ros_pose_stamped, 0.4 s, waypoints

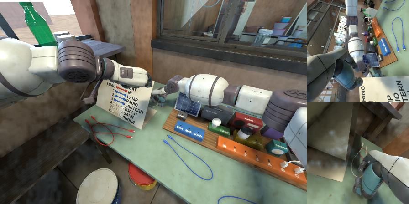R 851 67 10, 1 1 -100, 59 81 1, 9, tips 24 37 133, 26 79 136, 9 54 93. L 642 119 306, 72 -5 -69, -5 99 -13, 11, tips 22 -36 153, 24 -81 155, 9 -54 92. Base. Camera 232 11 576, 75 10 -66, 14 -99 0
right_pose: {position: {x: 0.8514, y: 0.0668, z: 0.0103}, orientation: {x: 0.310, y: 0.951, z: 0.006, w: 0.003}}
right_gripper: {position: 0.0086}
right_thumb: {thumb_x: 0.0243, thumb_y: 0.0375, thumb_z: 0.1329}
right_index: {index_x: 0.0263, index_y: 0.0788, index_z: 0.1357}
right_middle: {middle_x: 0.0086, middle_y: 0.0541, middle_z: 0.0933}
left_pose: {position: {x: 0.6422, y: 0.1186, z: 0.3063}, orientation: {x: -0.049, y: 0.918, z: -0.049, w: 0.391}}
left_gripper: {position: 0.0113}
left_thumb: {thumb_x: 0.0217, thumb_y: -0.0358, thumb_z: 0.1530}
left_index: {index_x: 0.0236, index_y: -0.0808, index_z: 0.1547}
left_middle: {middle_x: 0.0089, middle_y: -0.0540, middle_z: 0.0925}
base: {forward: 0.0000, left: 0.0000, turn_left: 0.000}

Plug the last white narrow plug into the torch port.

right_pose: {position: {x: 0.8508, y: 0.0665, z: -0.0040}, orientation: {x: 0.310, y: 0.951, z: 0.006, w: 0.004}}
right_gripper: {position: 0.0084}
right_thumb: {thumb_x: 0.0242, thumb_y: 0.0377, thumb_z: 0.1320}
right_index: {index_x: 0.0262, index_y: 0.0787, index_z: 0.1354}
right_middle: {middle_x: 0.0078, middle_y: 0.0542, middle_z: 0.0931}
left_pose: {position: {x: 0.6420, y: 0.1186, z: 0.3060}, orientation: {x: -0.049, y: 0.918, z: -0.049, w: 0.391}}
left_gripper: {position: 0.0115}
left_index: {index_x: 0.0232, index_y: -0.0811, index_z: 0.1547}
left_middle: {middle_x: 0.0089, middle_y: -0.0540, middle_z: 0.0926}
base: {forward: -0.0001, left: 0.0000, turn_left: 0.000}
